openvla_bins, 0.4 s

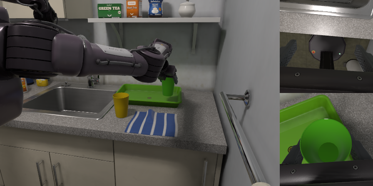R 154 -67 1116, 35 46 81, 87 16 -47, 73. L -384 -120 913, 0 94 33, 97 8 -22, 110. Camera 441, 0 -94 -33

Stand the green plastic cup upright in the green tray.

127 134 130 128 128 128 166 128 128 128 128 128 128 255
